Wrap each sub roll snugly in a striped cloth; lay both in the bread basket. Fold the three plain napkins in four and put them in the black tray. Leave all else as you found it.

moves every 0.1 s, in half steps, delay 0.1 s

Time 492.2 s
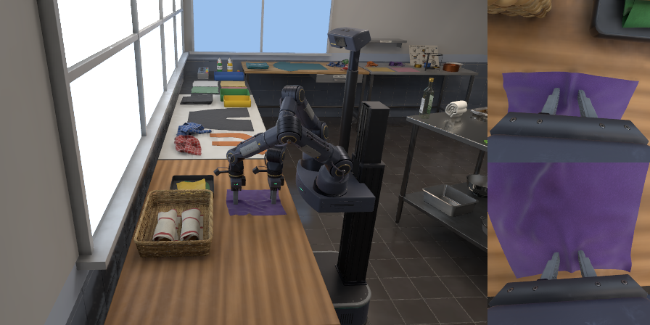C522 R538722668500600500493500600036e560607718 L494722666500600500493500600036e547620627

hold
R502504503500500500490 L503504501500500500491
hold
hold
R501506502
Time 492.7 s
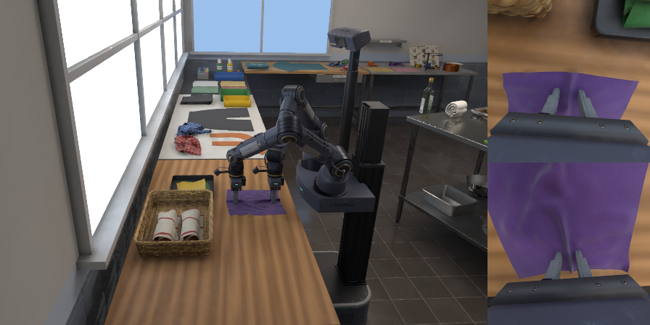C522 R538722668500600500493500600026e560607718 L494722665500600500493500600035e547620627

hold
hold
R501504502500500500492 L503504501500500500490
L503504501500500500490
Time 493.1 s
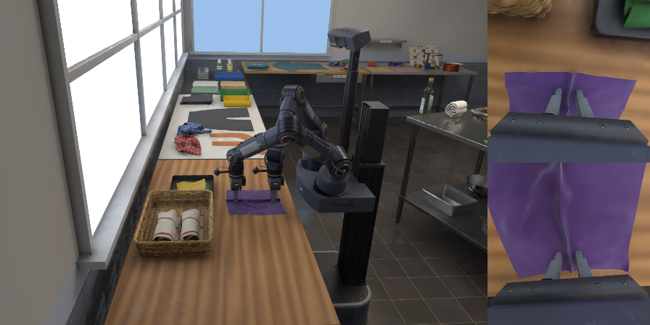C522 R538722668500600500493500600026e560607718 L494722665500600500493500600021e547620627

hold
R504506502
hold
R502504503
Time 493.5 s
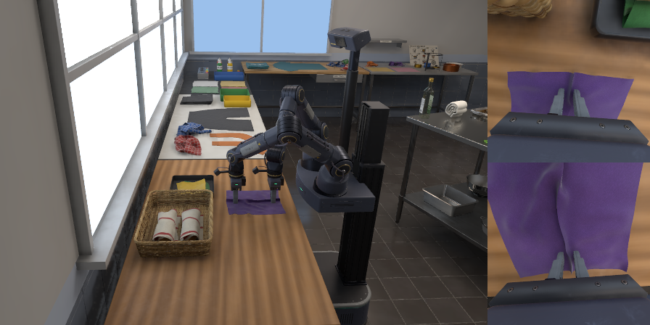C522 R538722668500600500493500600019e560607718 L494722665499600500493500600017e547620627

R502504503500500500491 L504504502499500498491
hold
R504506502
L503504501500500500497
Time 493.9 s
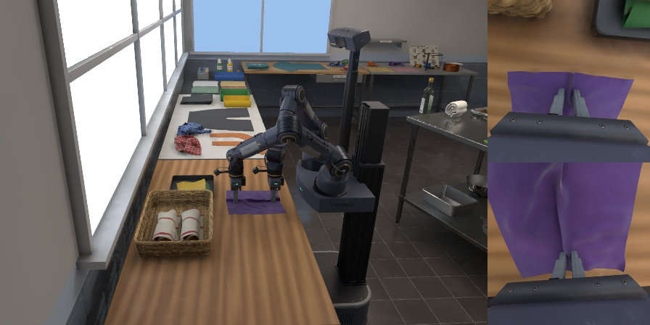C522 R538722668500600500493500600010e560607718 L494722666500600500493500600008e547620627

R503506501500500500495 L503506501500500500495
R503504501500500500495
L503504501
R502506503 L503504501500500500495
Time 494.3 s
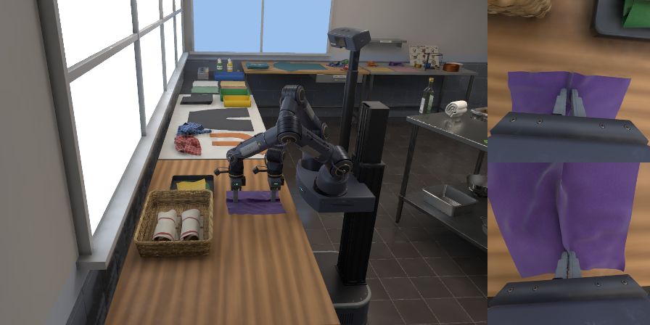C522 R538722668500600500493500600003e560607718 L494722666500600500493500600009e547620627

hold
hold
R503504501
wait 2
R502506503
hold
L503506501
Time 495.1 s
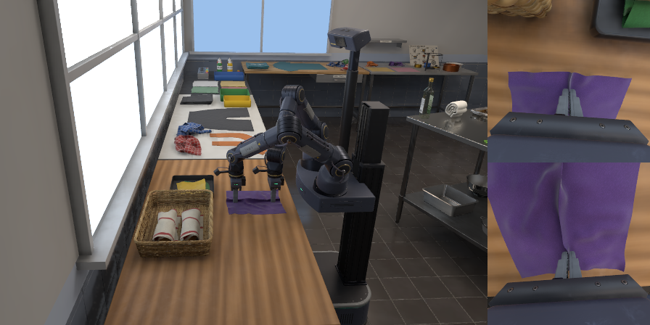C522 R538722668500600500493500600002e560607718 L494722665500600500493500600002e547620627

hold
R503504501 L503504501
hold
hold
R502506503
hold
hold
hold
R504504502 L503506501
hold
L503504501
R501506502
hold
hold
R501504502
hold
L503506501
hold
R501506502 L503504501
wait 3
R502504503
L503506501
hold
L503504501
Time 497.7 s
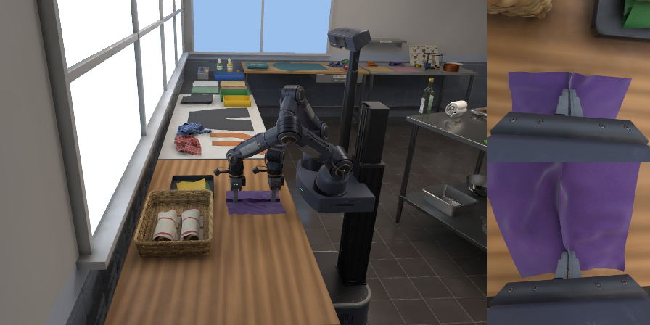C522 R538722668500600500493500600002e560607718 L494722665500600500493500600002e547620627

R501506502
hold
hold
R501504502
hold
hold
L503506501
R501506502
L503504501
hold
hold
R501504502
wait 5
R502502503
L503502501
R501500502
R503496501 L503496501
R504490502 L503490501
R504478502 L501480502
R504470502 L499470503
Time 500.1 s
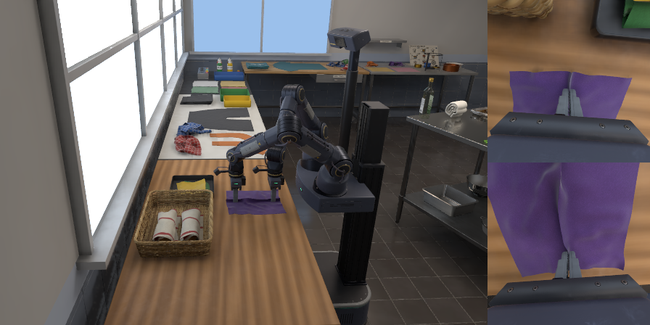C522 R539720668500600500493500600002e561606719 L494720665500600500493500600002e548619627

R504466502 L499464503
R503462501 L499462503
R503460501 L499460503
R503460501 L501460502
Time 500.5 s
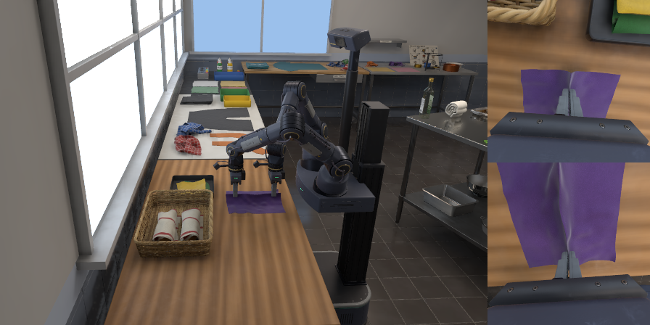C522 R539712668500600500493500600002e563602723 L494713665500600500493500600002e551615627

R501460502 L501460502
R501460502 L501458502
R502460503 L501460502
R504460502 L503460501
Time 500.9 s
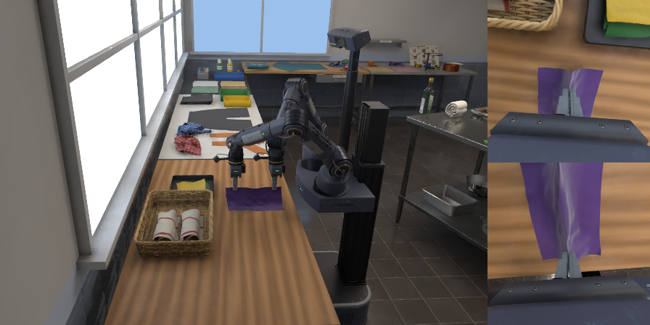C522 R539704668500600500493500600002e565599726 L494704665500600500493500600002e554612628

R503460501 L501460502
R501462502 L502460503
R501464502 L502464503
R502468503 L501468502e506496498
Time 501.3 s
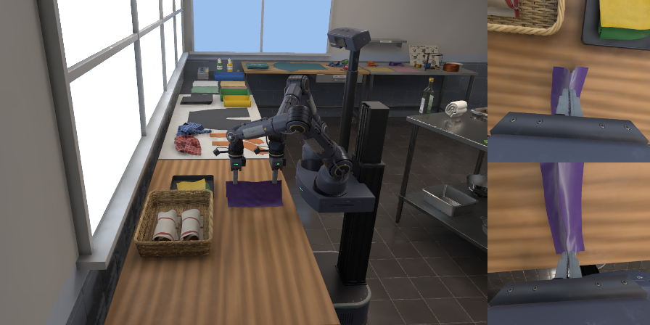C522 R539696668500600500493500600002e567596730 L494696666500600500493500600002e557609628

R501476502 L501476502e503500498
R501484502 L501484502e502500499
R503492501 L502490503
hold
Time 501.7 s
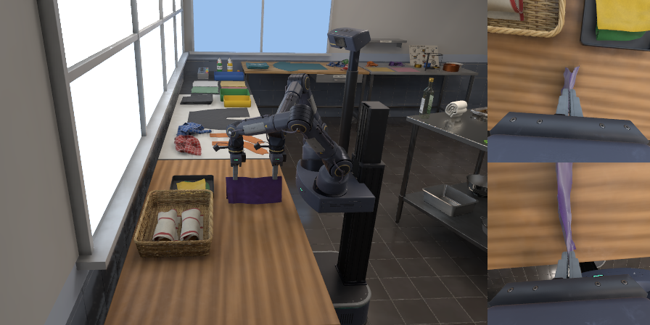C522 R539692668500600500493500600002e568596731 L494692666500600500493500600002e558608628

hold
hold
hold
hold
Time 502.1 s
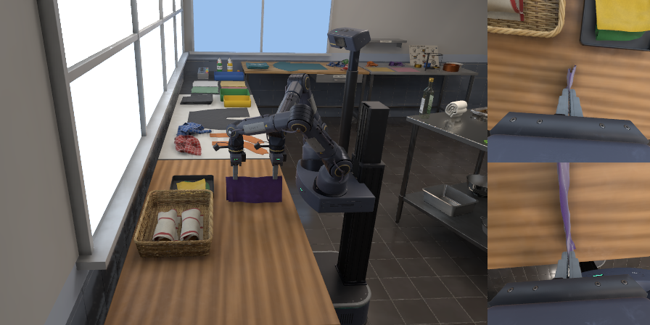C522 R539692668500600500493500600002e568596731 L494692666500600500493500600002e558608628

R502500503
hold
R501500502
hold
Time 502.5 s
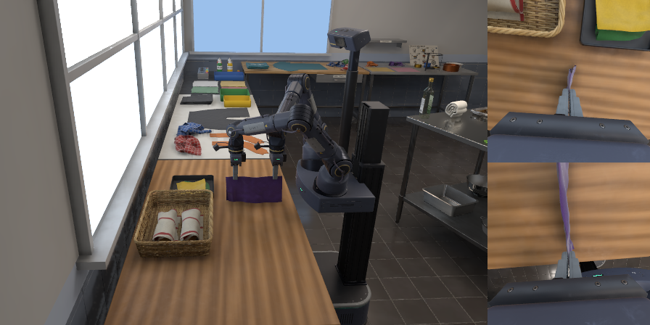C522 R539693668500600500493500600002e568596731 L494692666500600500493500600002e558608628

hold
hold
hold
hold
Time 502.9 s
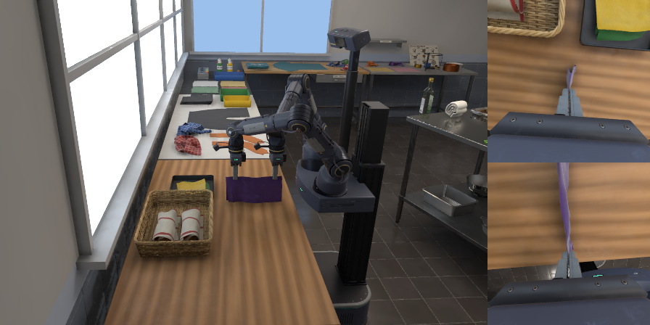C522 R539693668500600500493500600002e568596731 L494692666500600500493500600002e558608628

hold
hold
hold
hold
R502500506497500499500 L502500506496500500500
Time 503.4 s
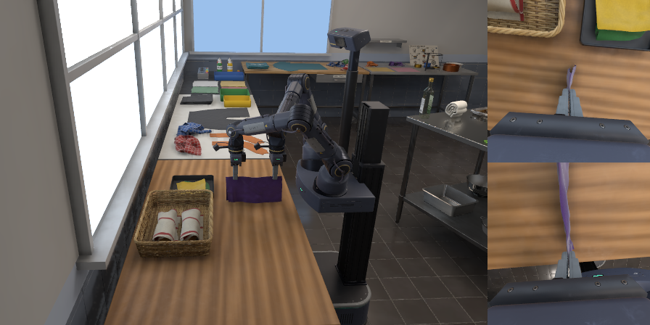C522 R539693668500600500493500600002e568596731 L494692666500600500493500600002e558608628

R501502513493500500500 L502504511493500500500
R500504519490500499500 L500506519490500499500
R499506524487500499500 L501506523487500499500
R499510529486500500500 L499508529485498498500
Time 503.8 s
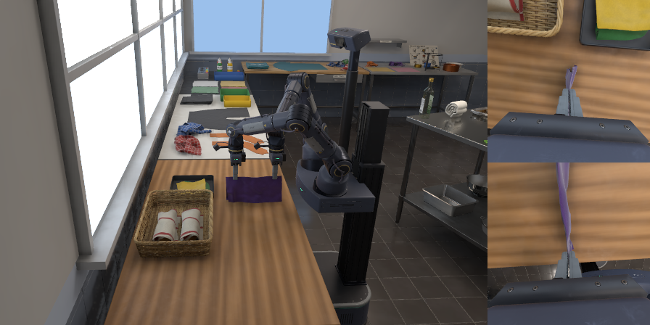C522 R539694671500600495493505600002e567594736 L494694668500600495494505600002e555609632

R500510533484500501500 L500510533483500499500
R501510535483500499500 L499510536484500501500
R499508536485500498500 L500510533486500500500
R498510534487500499500 L500510533486500500500
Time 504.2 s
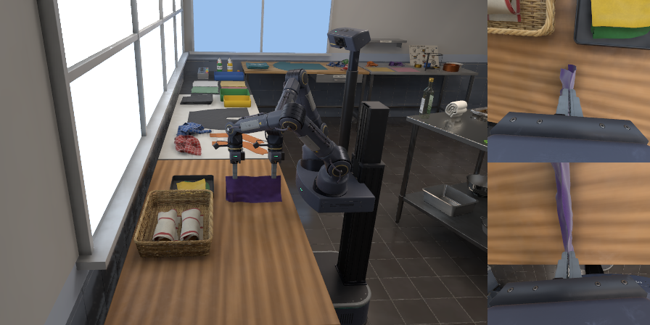C522 R538696678501599483494517598002e566592746 L493696675501599483493517598002e549610640

R500512533487500499500 L500512533486500500500
R500514531487500499500 L500514531487500499500
R500518531486500500500 L499518529487500499500
R499520529486500500500 L499520529487500499500
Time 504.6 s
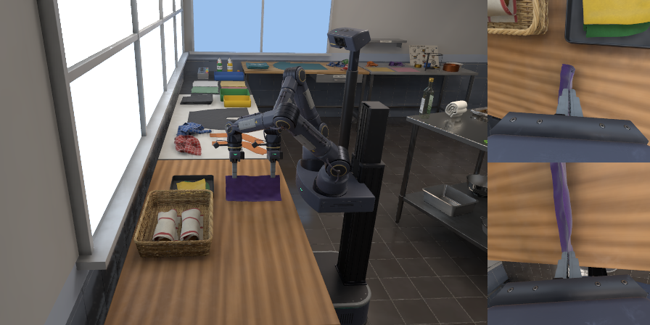C522 R538699684502596473494527596002e564591754 L493699681502596473493527596002e544613649

R500520531487500499500 L500520531487500499500
R499520529487500499500 L499520529486500500500
R500520526486500500500 L501520528486500500500
R500520526486500500500 L501520528486500500500
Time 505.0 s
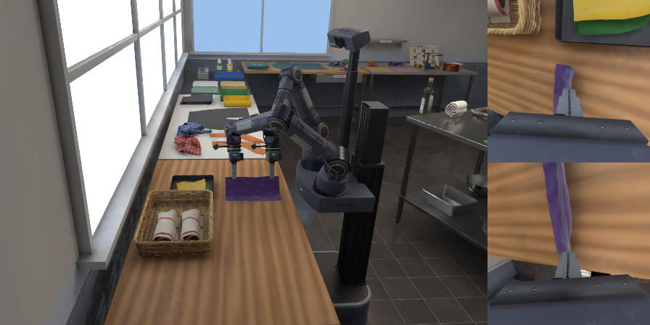C522 R537704690503593464494536593002e560593761 L492704688503593464494537593002e539617659

R501522528486500500500 L499520524486500500500e479530542
R500522526485500498500 L500522526484500501500
R499522524485500498500 L500522526486500500500
R500522526485500498500 L500522526485500498500
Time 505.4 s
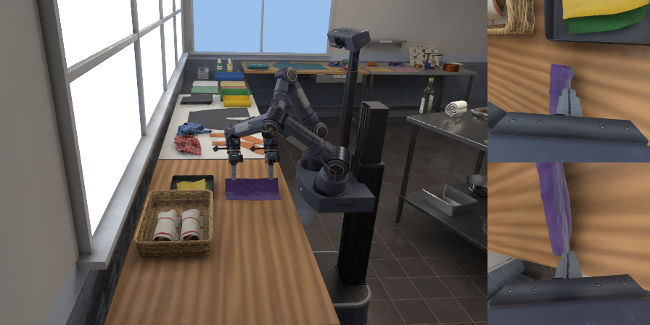C522 R537708696504588453494547588002e553597771 L492709693504588453494547588002e535623669

R502522525486500500500 L501522523485500498500
R500522526483500499500 L500522526483502499500
R499522524483500499500 L499520524484500501500
R499522524485500498500 L499522524484500501500
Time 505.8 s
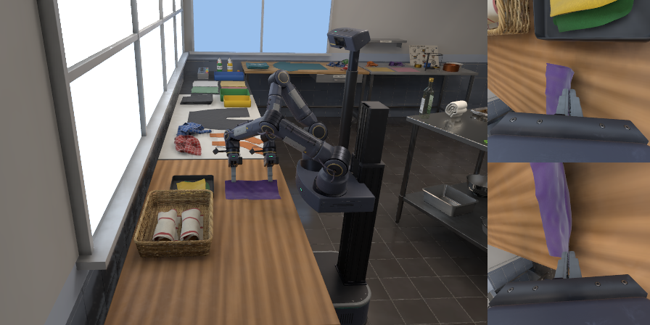C522 R536713702504582443495557582002e546606785 L491713699505582443495557582002e533630680

R501522523486500500500 L501522523486500500500
R501520523487500499500 L502520522487500499500
R501516521490500499500 L501516521490500499500
R501512513493500500500 L501512516493500500500
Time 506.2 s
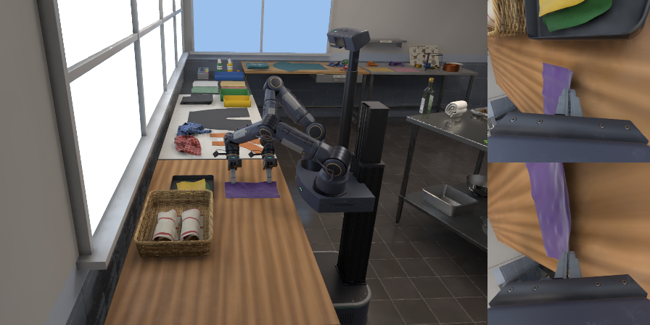C522 R536718707505576435495565576002e542616798 L491718704505576435495565576002e533638689

R501508509 L501508509
R500504504498500501500
hold
hold
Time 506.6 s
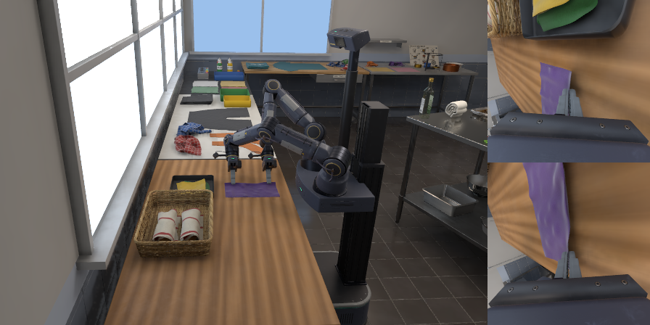C522 R536720709505574433495567574002e542619801 L491720706505574433495567574002e533640691

hold
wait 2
R502498496 L502500496
hold
hold
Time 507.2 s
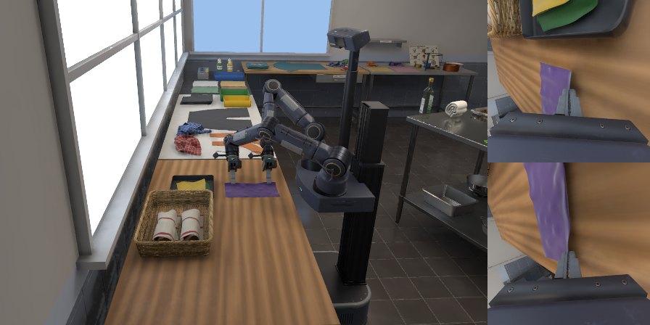C522 R536719709505574433495567574002e541619801 L491720706505574433495567574002e533640691

hold
R501498497 L502496499
R501496497500500500511 L502496499500500500511
L502496499
hold
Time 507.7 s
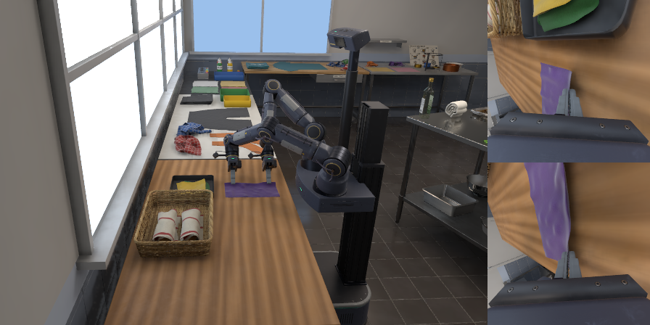C522 R536719708505574433495567574002e542619801 L491719706505574433495567574005e533640691

hold
hold
hold
R503498501 L502496499
R503490505 L502490503
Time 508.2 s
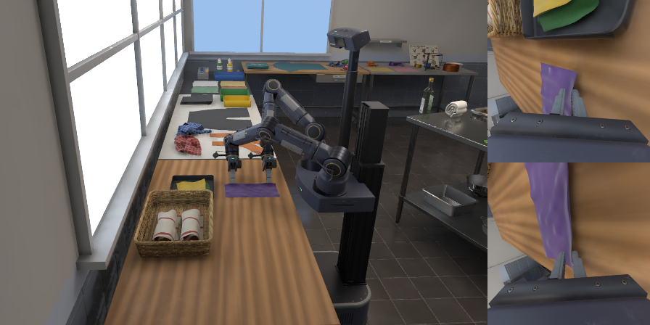C522 R536719709505574433495567574013e542619801 L491719706505574433495567574013e533640691

R502482511 L502482511
R501480516 L501478516
R501480516 L501478516
R501478516 L501480516
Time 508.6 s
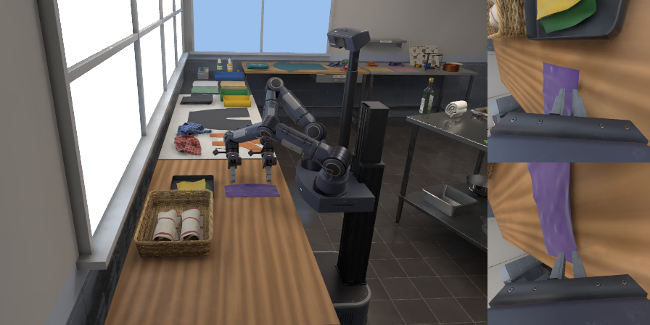C522 R536715712505574433495567574013e547616804 L490715709505574433495567574013e534639693

R501480513 L501480513
R503488508 L503488508
L501494502
L501498497
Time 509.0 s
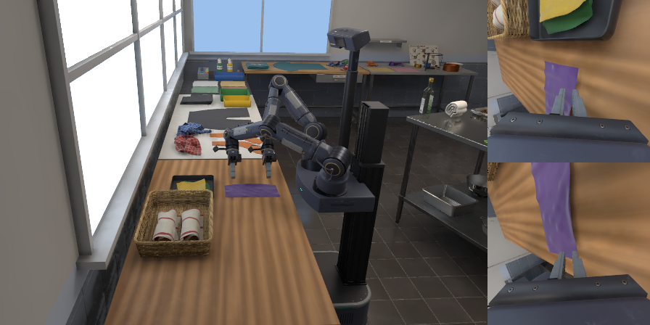C522 R536713714505574433495567574013e550614806 L490713711505574433495567574013e534639695

hold
R501498497500500500503
R502494499504496502500 L502494496502504499500
R501490502506492506506 L502490492507508496506
R500484504508488509500 L503484486510512494500
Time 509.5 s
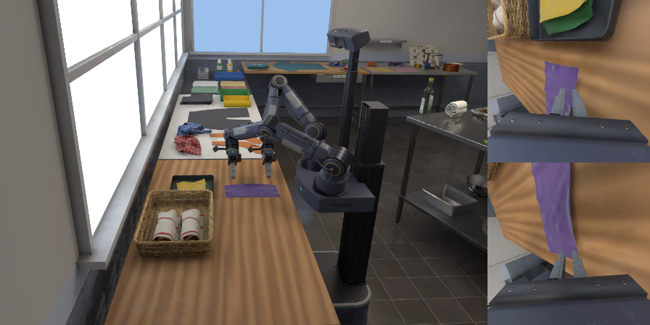C522 R536712714506575434493566575019e551612804 L490712711505575434497566575013e534637693

R500480504510486512505 L504480483514516491511
R502476506514482515500 L505476482517518489500e496464446
R500474507515478516506 L505474478520520487512
R497478507515478516500 L507474477522522486500
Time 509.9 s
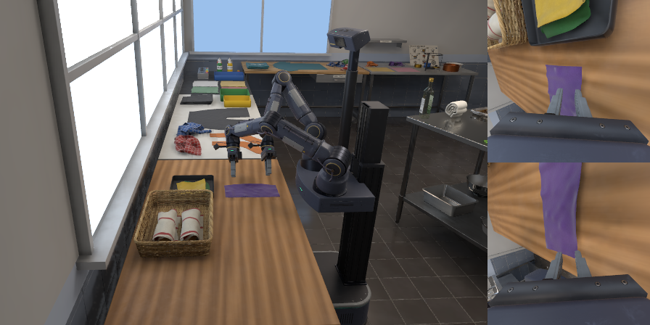C522 R535708716506581441478558578030e557604799 L491708707503581442511558581028e534629682

R499482506515478516505 L508478479520524487505
R499486503515478516500 L509484480520522487500
R499490503515476516503 L509488477520522487504
R497494502511474514500 L508494476517524489500
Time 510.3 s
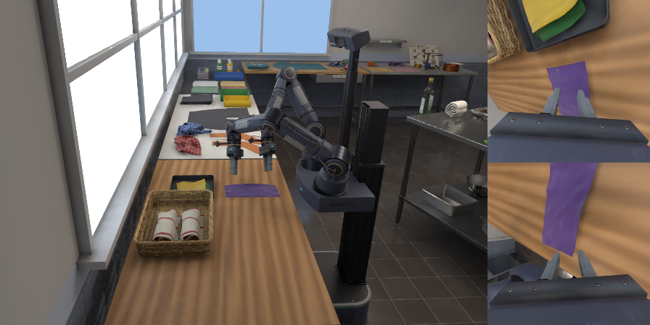C522 R535704717504587451459546579038e561599794 L492704703502589455530543585037e536623670

R496498500508472512504 L509498477515526490504
R496500498506472513500 L511500476514528491500
R495500496506472513503 L512500474512530492503
R492498495508472512500 L515498471512530492500
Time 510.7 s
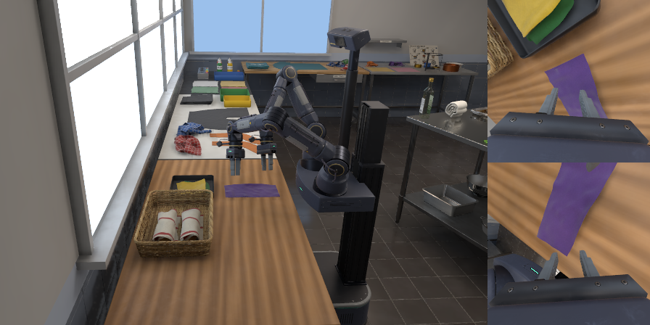C522 R533704717505590457439537570045e559599792 L494704698500593464549531581044e538619659

R490498495508472512504 L516498473512530492504
R487500494506472513500 L518500472513528494500
R486500492506470513503e479514497 L519500474513530494503
R486498492508472512500 L519500474512530492500
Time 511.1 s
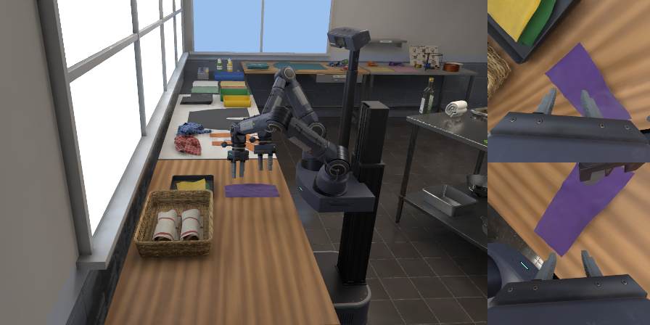C522 R531704716505593463423527557052e556600791 L497704692498596473567521571051e541616649

R483498492508472512503 L520498475512530492504
R482500490506472513500 L521498477512528492500e516500450
R482500490505472511504 L523500481512528492503
R482498490505472511500 L523500481512530492500
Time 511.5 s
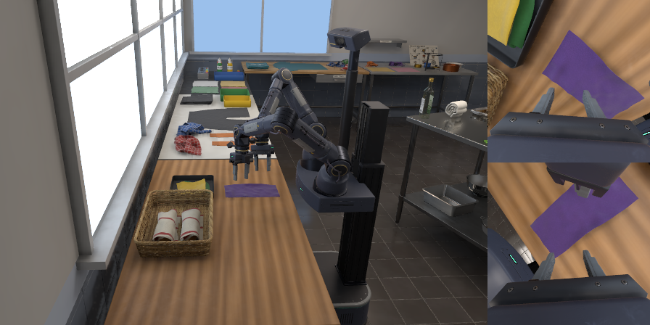C522 R527704714504595468410517540059e552602789 L501704687498598482582511556058e545615638

R480498491508472512500 L525498484513530494500
R478500488508470512500 L525500487511530495500
R477502486505470511503 L526502488511530495504
R473506484504470510500 L528504492510530496500
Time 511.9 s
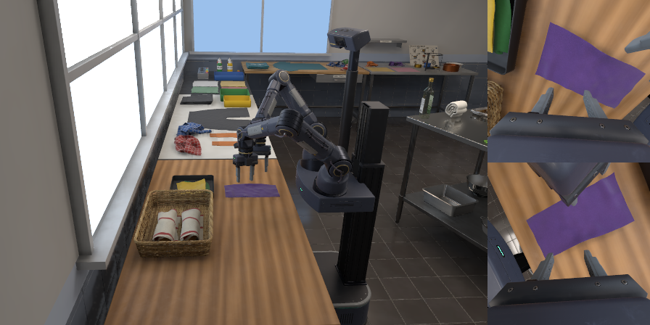C522 R522704712503596473402508520062e548604786 L506705684499600491593504536062e549615630

R470510479505470508500 L531508492508530497500
R470510479505474508500 L530510495507528500500
R474510481504478507500 L526508496507524500500
R481508486503482505500 L521506499506518498500
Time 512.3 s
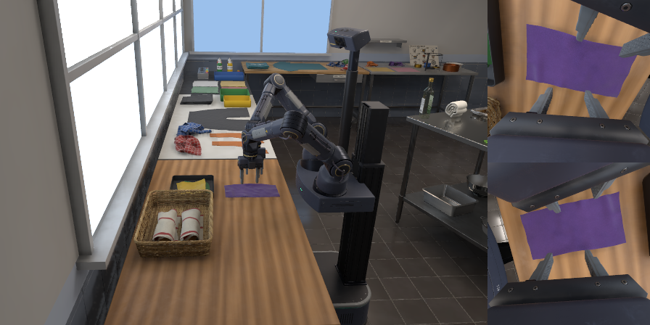C522 R515706707502597477400502500062e541609781 L512706682499600497599501516062e553614625

R486506490502488503503 L516504499503514498500
R492502495
hold
hold
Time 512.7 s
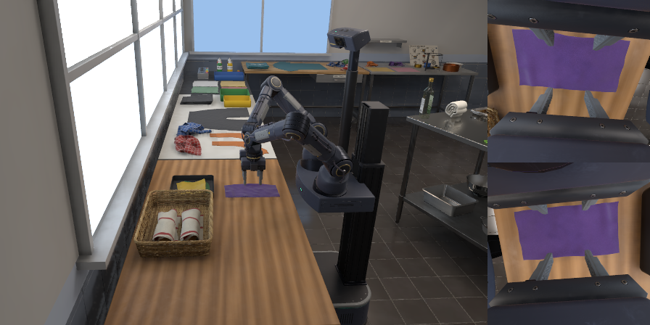C522 R512708705502598479400500493065e539611780 L514707682500600499600500507062e553615624

hold
L503500501
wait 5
R502498503
L501498502
hold
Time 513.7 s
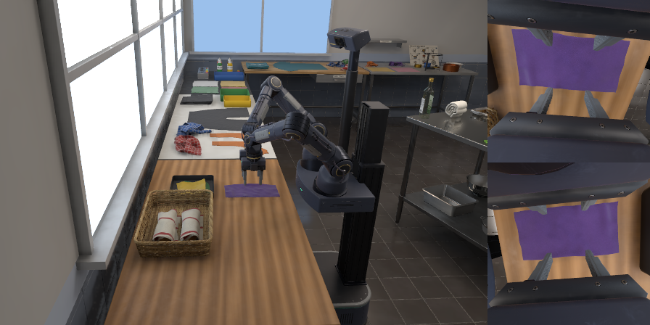C522 R513707706502598479400500493065e539610780 L514707682500600499600500507062e553615624

hold
hold
R502504499500498500500 L503506501
R502512499 L503512501
R502520499 L503522501
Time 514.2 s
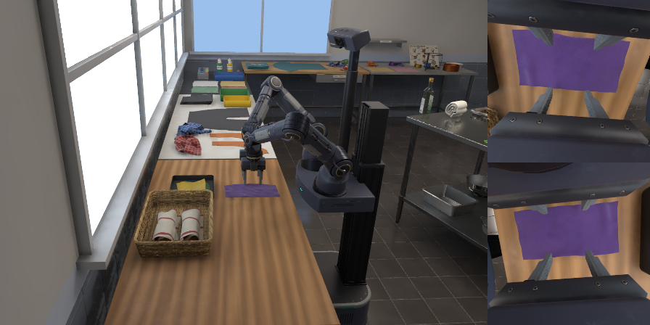C522 R513708706502598479400500492065e538611780 L514708682500600499600500507062e553615624

R502526499 L503528501e485518495
R502534499501498502500 L503536501501498502500
R502536499 L503538501
R502534499498498501500 L504536502
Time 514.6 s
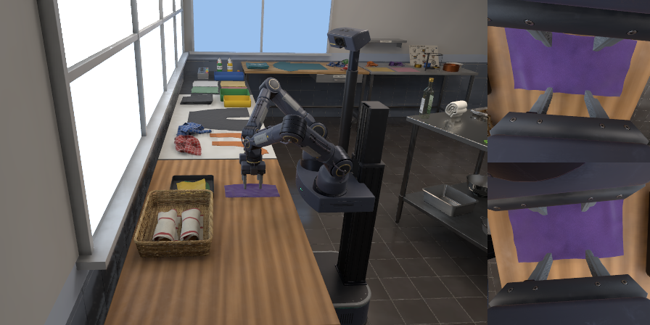C522 R513715705502598479400500491065e535614777 L515715682500600500600500508062e550619624

R502528499 L503530501
R502522499 L501522502
R503516501 L503516501500498500500
R503508501501500502497 L501508502
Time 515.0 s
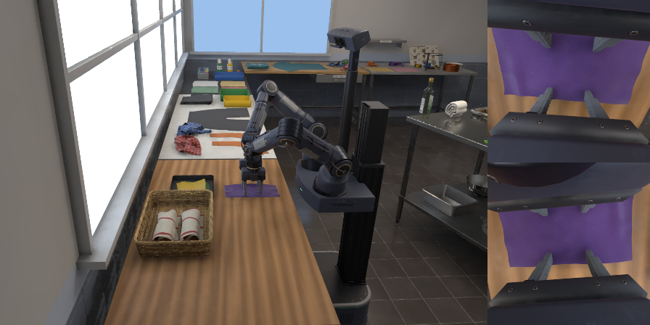C522 R513721705502598478400500491065e533616776 L515721683500600500600500508062e547621625

hold
hold
R500498500500500500496
R500498500500500500509
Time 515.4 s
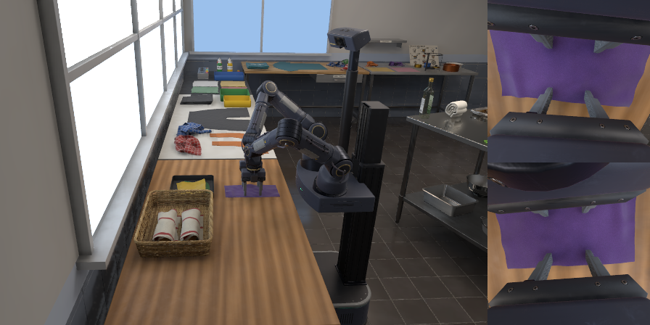C522 R513721705501598479400499491061e533616776 L515722683500600500600500509062e547621625

hold
hold
R501500502 L503500501
R503502501 L503502501
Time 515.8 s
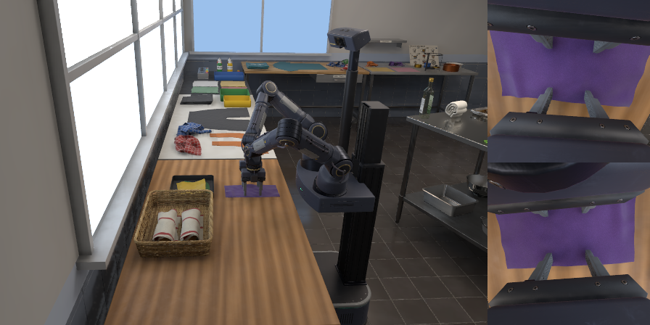C522 R513721705501598479400499491064e533616776 L515722683500600500600500509062e547621625

R502504499
R502506499 L503504501
hold
hold
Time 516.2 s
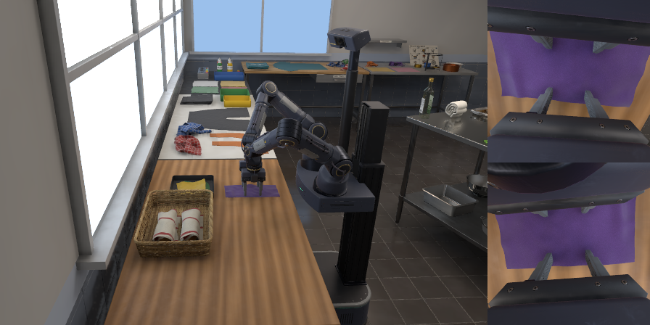C522 R513722705502598479400500490064e533616775 L515722683500600500600500509062e547621625

R503504501500500500493 L502504499502500499495
hold
hold
R502504499498500501504
